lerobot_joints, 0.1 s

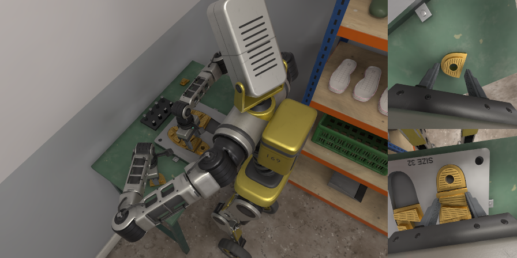R joints 64 13 -91 102 74 -89 85, 297 17 61, -18 -1 -98, -8 100 0, 56. L joints 59 59 -86 118 65 -78 105, 349 234 46, 0 0 -100, -70 72 0, 56. Torso joints 459. Base. Camera -154 539 1169, 36 -43 -83, -83 -55 -8
{"right_j1.pos": 64.1, "right_j2.pos": 12.6, "right_j3.pos": -91.4, "right_j4.pos": 101.8, "right_j5.pos": 73.9, "right_j6.pos": -89.3, "right_j7.pos": 85.4, "right_grip.pos": 51, "left_j1.pos": 58.7, "left_j2.pos": 59.3, "left_j3.pos": -85.8, "left_j4.pos": 117.7, "left_j5.pos": 64.7, "left_j6.pos": -77.6, "left_j7.pos": 104.7, "left_grip.pos": 51, "t1.pos": 458.6, "forward.pos": 0.0, "left.pos": 0.0, "turn_left.pos": 0.0}

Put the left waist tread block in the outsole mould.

{"right_j1.pos": 64.2, "right_j2.pos": 12.6, "right_j3.pos": -91.4, "right_j4.pos": 101.9, "right_j5.pos": 74.0, "right_j6.pos": -89.3, "right_j7.pos": 85.4, "right_grip.pos": 47, "left_j1.pos": 58.6, "left_j2.pos": 59.3, "left_j3.pos": -85.9, "left_j4.pos": 117.6, "left_j5.pos": 64.6, "left_j6.pos": -77.4, "left_j7.pos": 104.6, "left_grip.pos": 51, "t1.pos": 458.6, "forward.pos": -0.3, "left.pos": 0.0, "turn_left.pos": 0.0}
